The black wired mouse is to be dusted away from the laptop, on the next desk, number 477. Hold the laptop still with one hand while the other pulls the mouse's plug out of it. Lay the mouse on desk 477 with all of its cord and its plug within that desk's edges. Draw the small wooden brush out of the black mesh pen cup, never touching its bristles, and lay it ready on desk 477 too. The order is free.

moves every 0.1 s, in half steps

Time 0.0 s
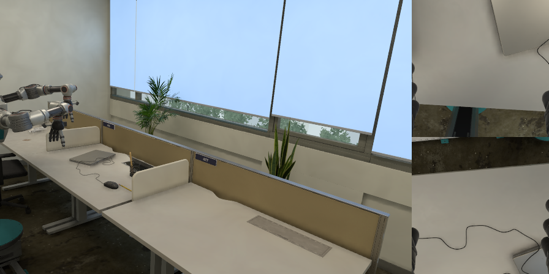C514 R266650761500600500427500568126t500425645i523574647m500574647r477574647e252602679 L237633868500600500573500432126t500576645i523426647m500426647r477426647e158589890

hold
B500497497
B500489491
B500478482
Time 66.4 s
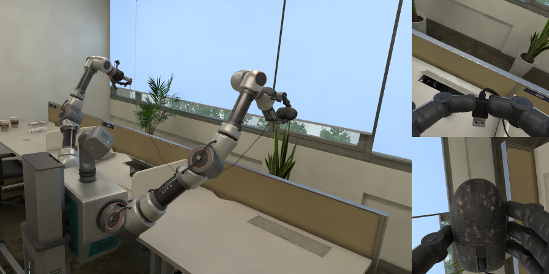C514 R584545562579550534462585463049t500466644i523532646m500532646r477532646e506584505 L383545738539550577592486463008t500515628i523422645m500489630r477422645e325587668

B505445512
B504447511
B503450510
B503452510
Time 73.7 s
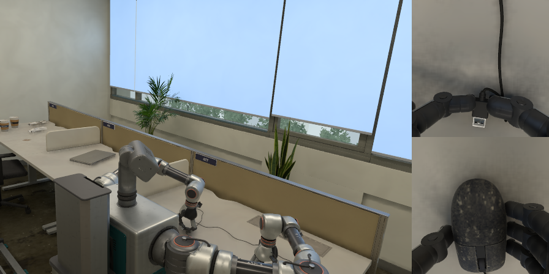C514 R573708528500600500404500471049t500466644i523532646m500532646r477532646e584649446 L489713616486598513574519435008t500515628i523422645m500489630r477422645e423632638

R500510500 L500510500
hold
hold
hold
Rt500514498i500492499m500491498r500492499 L500502500499500502500t500487492i500498499m500522485r500497499
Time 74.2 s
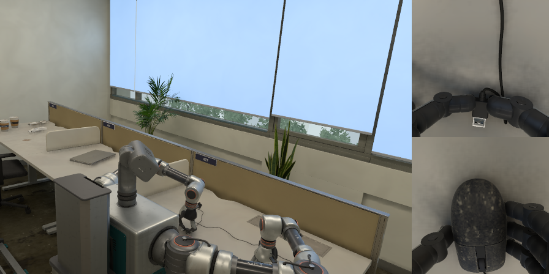C514 R573709528500600500404500471049t500466644i523532646m500532646r477532646e584650446 L489714616486598513574519435008t500515628i523422645m500489630r477422645e423633638

Rt500501500i500499500m500499500r500499500 Lt500494496i500489494m500511493r500489494
Rt500499500i500501500m500501500r500501500 Lt500503500i500483490m500497499r500482490
Rt500499500i500502500m500502500r500502500 Lt500506501i500480487m500492500r500486491
Rt500499500i500502500m500502500r500502500 Lt500507502i500485489m500492501r500487491
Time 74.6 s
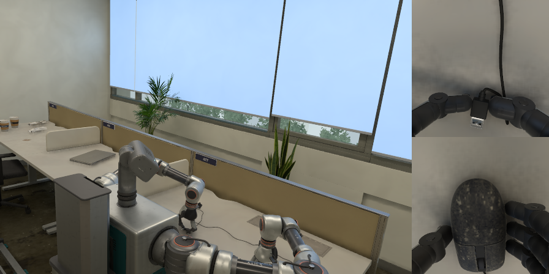C514 R573709528500600500404500471054t500463645i523533646m500534646r477534647e584650446 L488714616486598512574519435016t500517627i523403634m500483630r477406636e423633638

Rt500498500i500503500m500503500r500503500 Lt500507502m500493501r500491492
Rt500495500i500506500m500505500r500506500 Lt500507502m500498500
Rt500495500
Rt500497500 Lm500501500r500496496
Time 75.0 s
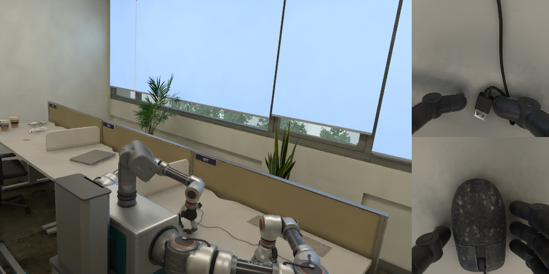C514 R573709528500600501404500471062t500459645i523539647m500539646r477539647e584650446 L488713616486598512574519435024t500521627i523398629m500480630r477402633e423633638

Ri500502500m500502500 Lt500505503r500496496
R500488500t500495500i500505500m500505500r500505500 L500490500t500511502m500495500
R500466500t500490500i500511500m500511500r500510500 L500472500t500518502m500489500
R500446500498500499500t500487500i500513500m500513500r500512500 L500452500501500498500t500515501
